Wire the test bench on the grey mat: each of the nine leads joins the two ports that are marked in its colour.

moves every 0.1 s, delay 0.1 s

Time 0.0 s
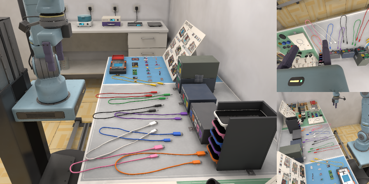C529 R445555399501600500495500600072e401495468

hold
B500496500
B500486500
B500472500
B500459500
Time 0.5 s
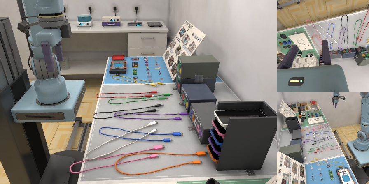C529 R445555396501600500495500600072e401495465

B500449501
B500443501
B500442501
B500443500
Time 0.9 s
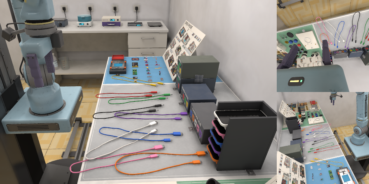C529 R446555373501600500495500600072e402495445

B500448500
B500454500
B500465501
B500479501
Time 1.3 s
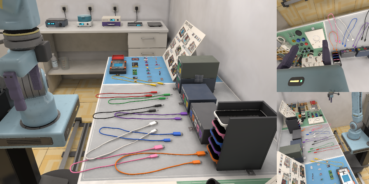C529 R447555350501600500495500600072e403495422

hold
hold
hold
hold
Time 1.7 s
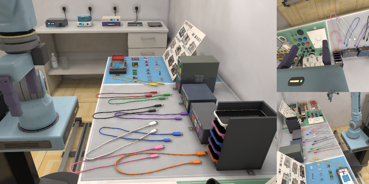C529 R447555348501600500495500600072e403495416

hold
hold
R512507504500500499460
R525515508500499498460
R535522511500499497460
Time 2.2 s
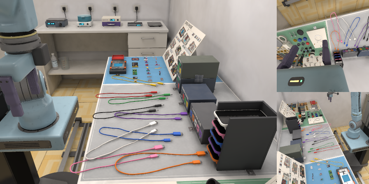C529 R450557349502600500495500600066e405496416

R539525513501499496462
R541527514501498495500
R543527514501498494500
R542526514500498494500
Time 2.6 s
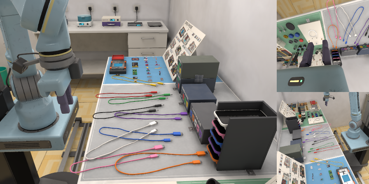C529 R465566354507600501493499600022e409497413

R542526514500498494500
R542526515501498493500
R542527514501497493500
R542526513501497493500
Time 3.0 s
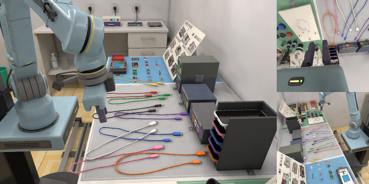C529 R486579361517599503489499599022e418501406

R542526514501498492500
R541525513500498492500
R542526514500497493500
R543527514501497493500
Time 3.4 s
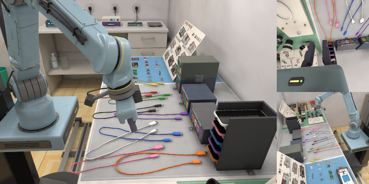C529 R504591367527596505485499599022e428506401

R541526513501498493500
R541526513501499494500
R542526514500498494500
R542526514500498495500
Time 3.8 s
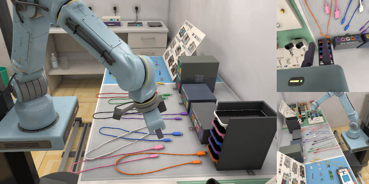C529 R520601373534594507482499598022e437512397

R541525513500499495500
R542527513500499496500
R540525512
R537523512500500499500
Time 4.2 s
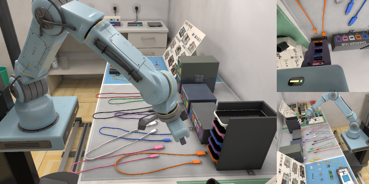C529 R540614380541591509480500598022e455525394

R529518510500500499500
R516510505
R506503501
hold
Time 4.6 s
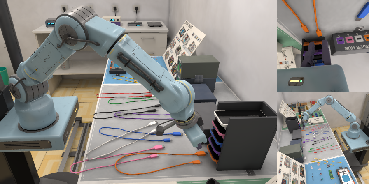C529 R550620383541591509479500598022e462531395

hold
hold
hold
R503507500500503500500
R506515501500506500500
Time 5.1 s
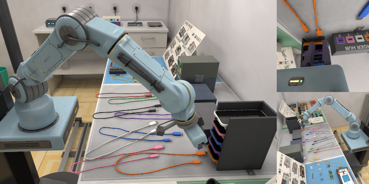C529 R551620383542591508480500598022e462532396

R507518502500507500500
R505516500500506500500
R503512500
R502509500500501500500
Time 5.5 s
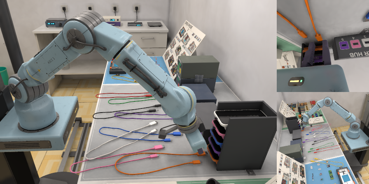C529 R553628383542591505489500599022e467535397

R502507500
R502507500
R501506500
R500504501
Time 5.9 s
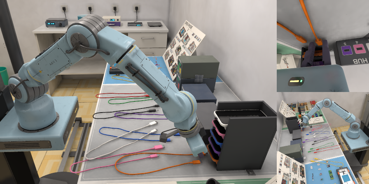C529 R554631383542591505489500599022e468537397

hold
hold
R501501500500500500490
R501501500500500500490
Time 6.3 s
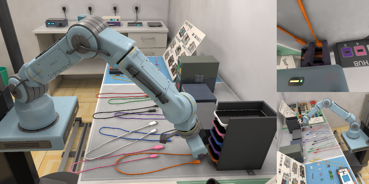C529 R554631383542591505489500599019e468537397

R500501500500500500481
hold
hold
hold
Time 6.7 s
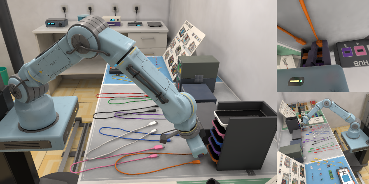C529 R554631383542591505489500599015e468537397

hold
hold
R490493500
R481483500
R481467503
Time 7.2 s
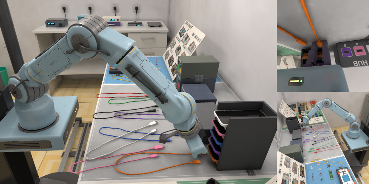C529 R551629384542591505489500599015e464533397

R486459510500501500500
R489461524500502500500
R491468536500502500500
R494480545500502501500
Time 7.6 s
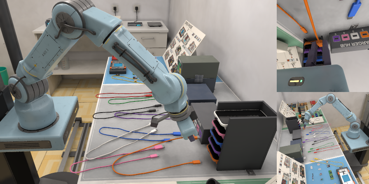C529 R545615388543590504491500600015e458523403

R495490550500502501500
R498500551500502500500
R501507549
R503513543500501500500
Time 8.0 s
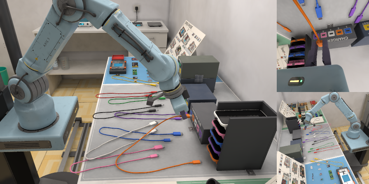C529 R543610409542591503494500600015e456516417

R504515534
R503510519
hold
hold
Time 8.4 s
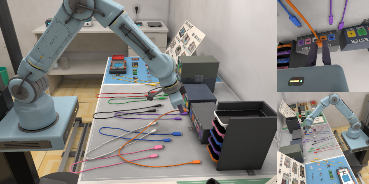C529 R544615424542591502495500600015e459518427

hold
hold
R501506500
R503512500
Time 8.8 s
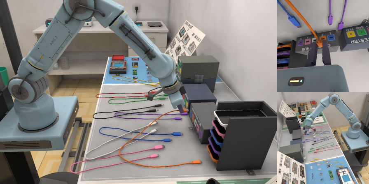C529 R544615424542591502495500600015e459518427

R504516500
R504516500
R505515501
R506511501
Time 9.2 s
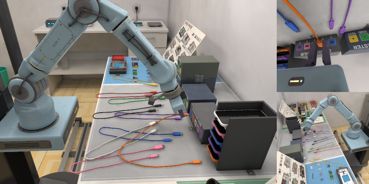C529 R546621424542591502495500600015e463521426

R506507500
R506503500
R506501500
R506500500
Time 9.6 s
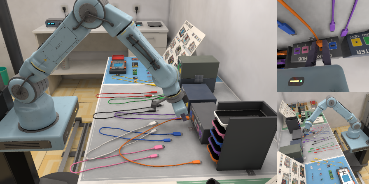C529 R549624424542591502495500600015e466524426

R507500500
R507500501
R508500501
R510500501500500499500
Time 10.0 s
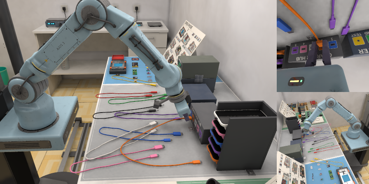C529 R551624424542591502495500600015e468526427

R511500501
R511500501
R510500500
R509500500
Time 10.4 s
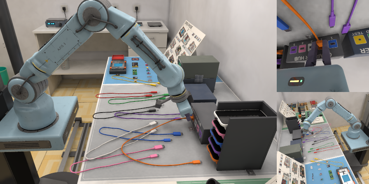C529 R552624424541591502496500600015e469527427

R504500500
R498500500
R497500500
hold
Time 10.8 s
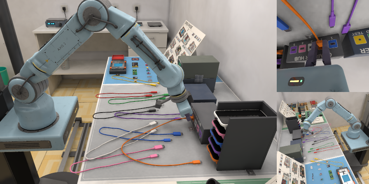C529 R552625424543590502495500600015e468526427

hold
R500500500500500500500
hold
hold
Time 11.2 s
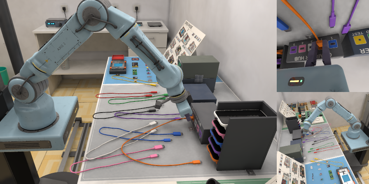C529 R552625424543590502495500600015e468526426

hold
R500500500500500500510
R500500500500500500504
hold
hold
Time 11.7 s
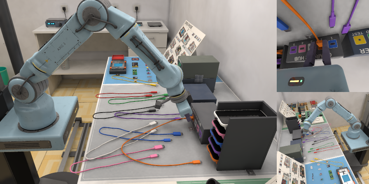C529 R552625424543590502495500600019e468526427

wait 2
R493488499
R488476496
R486475480500499500500
R489486463
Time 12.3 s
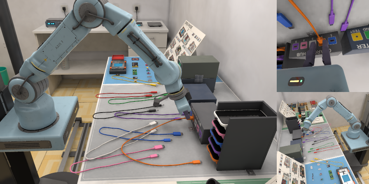C529 R550619424543590502495500600019e464522426

R492496451500498501500
R495501450
R497505451501498500500
R498506450501497500500
